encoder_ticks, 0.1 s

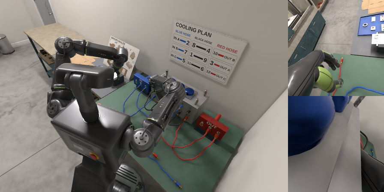R joints 100 11 -125 67 -80 99 -19, 528 -184 77, 2 -2 -100, -37 -93 1, 10, tips 14 33 124, 23 59 126, 5 55 124, -10 43 56, -22 41 51. L joints 132 23 -120 99 -64 104 -6, 434 169 272, 16 -9 -98, 34 -93 14, 31, tips 15 -24 124, 24 -70 125, 6 -69 125, -10 -40 66, -21 -39 60. Torso joints 448. Base. Camera -246 -342 922, 66 28 -70, 41 -91 2
3187,2174,625,2812,1137,3179,1837,10,14,33,124,23,59,126,5,55,124,-10,43,56,-22,41,51,3546,2310,684,3180,1325,3227,1984,31,15,-24,124,24,-70,125,6,-69,125,-10,-40,66,-21,-39,60,448,0,0,2048

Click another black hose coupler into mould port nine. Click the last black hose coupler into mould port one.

3180,2167,625,2779,1135,3180,1827,0,18,61,112,21,45,119,5,44,118,-10,43,56,-21,41,51,3543,2308,683,3176,1324,3228,1981,31,15,-24,124,24,-69,125,6,-69,125,-10,-40,66,-21,-39,60,448,0,0,2048
